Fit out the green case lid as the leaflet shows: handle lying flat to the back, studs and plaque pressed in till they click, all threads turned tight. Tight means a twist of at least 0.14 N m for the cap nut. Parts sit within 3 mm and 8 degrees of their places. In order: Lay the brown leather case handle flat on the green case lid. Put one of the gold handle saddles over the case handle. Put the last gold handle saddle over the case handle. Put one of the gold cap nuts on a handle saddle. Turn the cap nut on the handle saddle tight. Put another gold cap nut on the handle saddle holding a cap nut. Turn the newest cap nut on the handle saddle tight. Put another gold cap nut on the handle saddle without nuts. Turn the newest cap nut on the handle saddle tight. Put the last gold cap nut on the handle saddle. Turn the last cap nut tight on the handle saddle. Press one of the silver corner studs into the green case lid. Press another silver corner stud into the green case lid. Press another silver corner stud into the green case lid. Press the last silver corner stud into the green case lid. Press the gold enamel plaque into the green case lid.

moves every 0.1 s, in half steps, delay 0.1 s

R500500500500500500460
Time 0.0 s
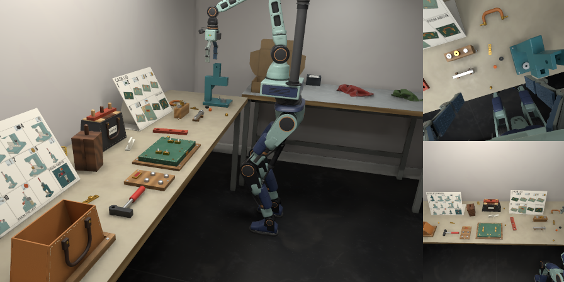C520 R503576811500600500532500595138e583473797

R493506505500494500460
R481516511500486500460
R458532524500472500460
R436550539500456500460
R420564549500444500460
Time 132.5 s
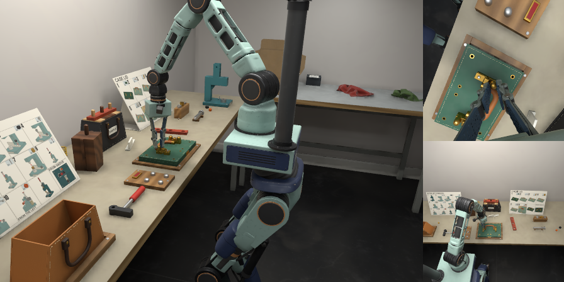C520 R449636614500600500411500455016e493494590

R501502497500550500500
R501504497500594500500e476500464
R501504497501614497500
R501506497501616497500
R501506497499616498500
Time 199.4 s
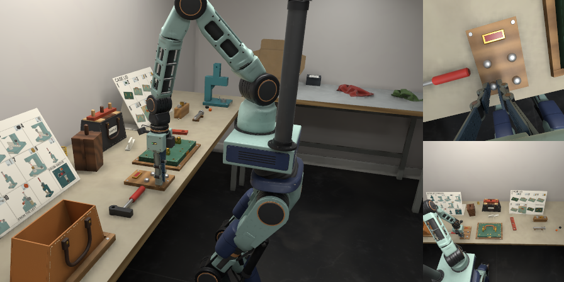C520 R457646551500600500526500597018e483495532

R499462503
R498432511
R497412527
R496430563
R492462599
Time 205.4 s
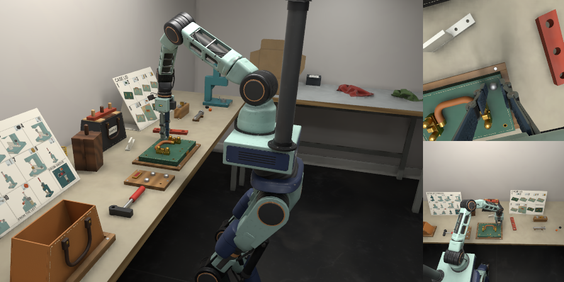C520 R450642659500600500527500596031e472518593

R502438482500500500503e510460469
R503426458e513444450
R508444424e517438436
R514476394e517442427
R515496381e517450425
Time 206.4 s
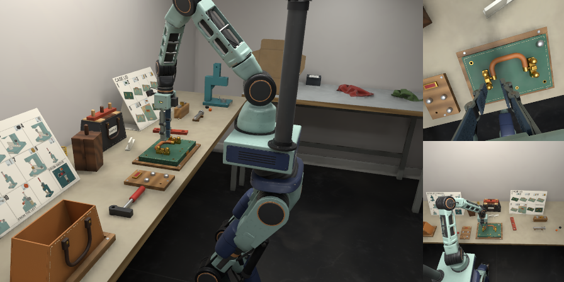C520 R456627613499600501527499596034e482493562

R516500378
R517500380
R515500381e536480437
R513502382
R512520395
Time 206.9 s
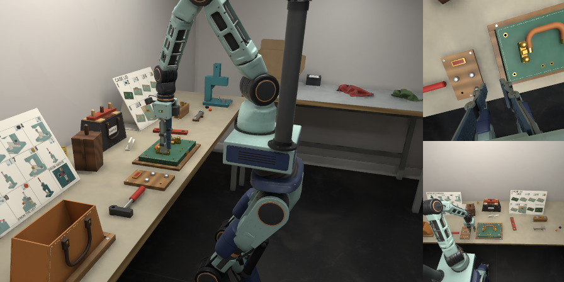C520 R460627580499600501527500596034e493485545

R511540415
R508546452
R503536484
R500520500
R498506501
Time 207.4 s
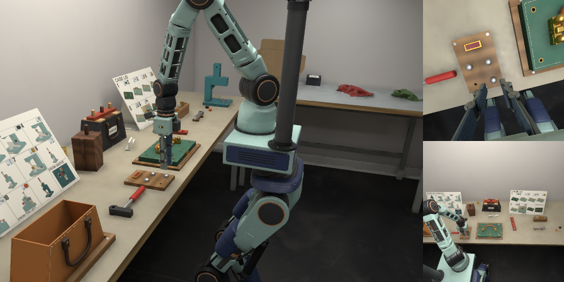C520 R461636564500600500527500596034e491488538

hold
hold
R501508502
R500520500
R500534500
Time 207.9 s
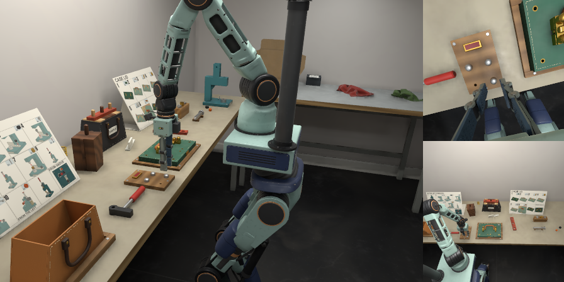C520 R461638564500600500527500596034e489488539

R500540500499498498500
R501534502
R500522500500500500500
R500510500
hold
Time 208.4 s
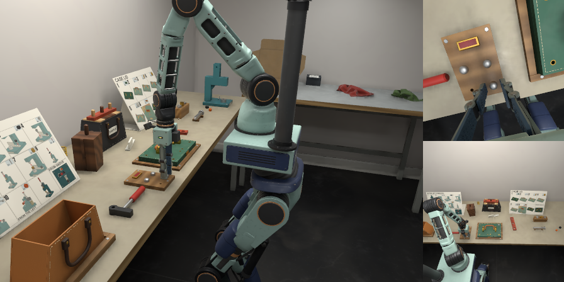C520 R461646564501600500526500596034e482494543

hold
R499500498500500500465
hold
R500500500
hold
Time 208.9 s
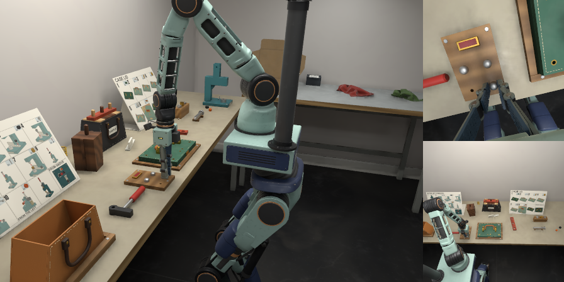C520 R461646564501600500526500596019e481494543

hold
hold
hold
hold
R500484500
R501464502
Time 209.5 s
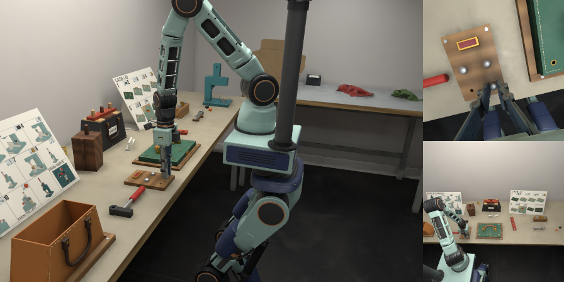C520 R461646564501600500526500596018e481494543

R501434508e554464467
R503416520e569456472
R512428553e553464504
R519454589e526478535
R522480609e498494552
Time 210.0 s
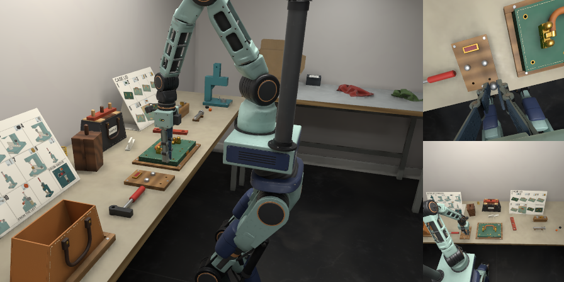C520 R463629570500600500526500596018e495484540

R523494617e482504560
R525500617e476510562
R524502615e478514562
R524502615e479518563
R521500614e481520563
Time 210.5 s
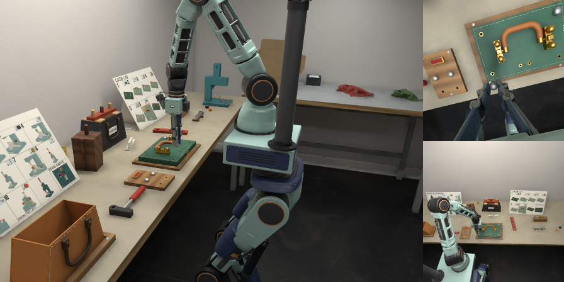C520 R469627601501600499526501596018e492485557

R522500616e482522567
R524500615e485526568
R525500617e487528569
R523504611e489532568
R520520597e487540569
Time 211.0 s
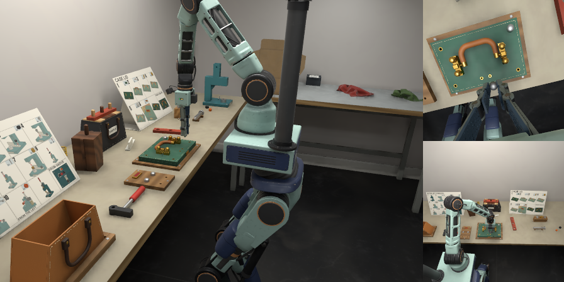C520 R476627633501600499526500596018e487492576

R518538581e487544567
R509542546e489534545
R503534514e492522524
R499520498e495510508
Re498502501
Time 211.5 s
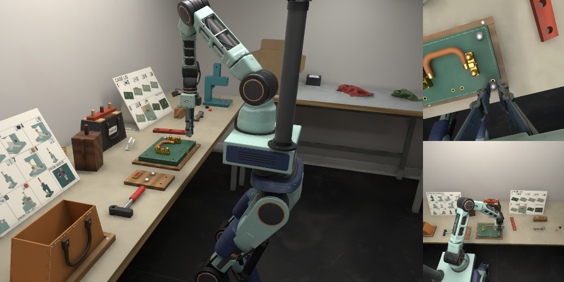C520 R480635651501600500526500596018e484502591

hold
hold
R500508500498500501500
R500518500
R499522498
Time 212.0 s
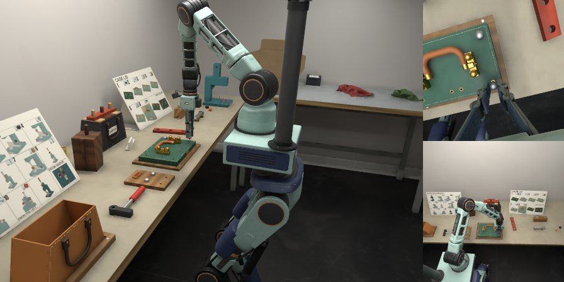C520 R480637651501600500526500596018e483503591

R499518498501502502500
R500516500
R500514500
R500508500
hold
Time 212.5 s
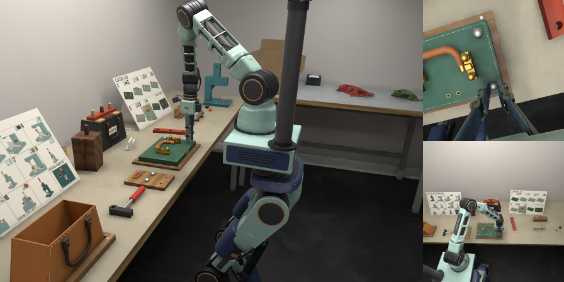C520 R480642650500600500527500596018e483505594

hold
R500506500
R500510500
R500516500
R500518500
R500518500
hold
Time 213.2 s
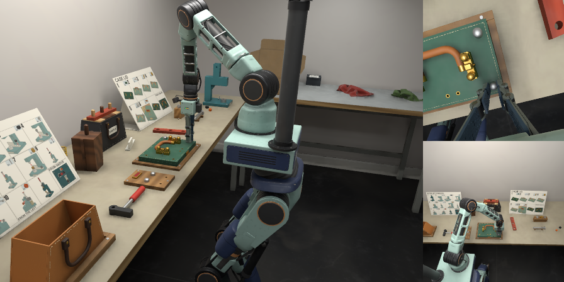C520 R480642650500600500527500596018e483505594

hold
R500512500
R500504500
R500498500
R500492500
R500490500
hold
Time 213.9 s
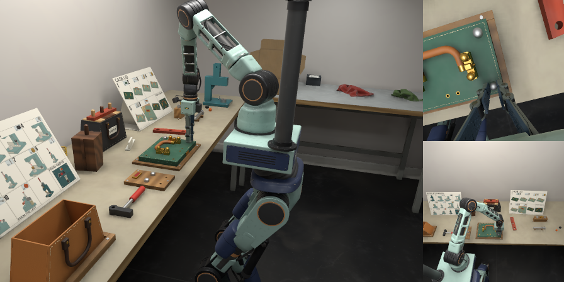C520 R480642650500600500527500596018e483505594

hold
hold
R500500500
R500504500500500500514
hold
R500500500
